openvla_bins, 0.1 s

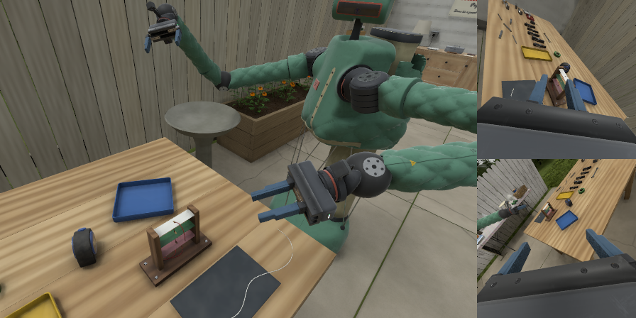R -287 -427 917, 7 85 -52, -98 16 14, 110. L 42 88 457, -96 28 -5, -25 -74 62, 35. Camera 534, 7 -83 -55

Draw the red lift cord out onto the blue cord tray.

128 128 128 128 128 128 255 120 131 127 122 136 134 81
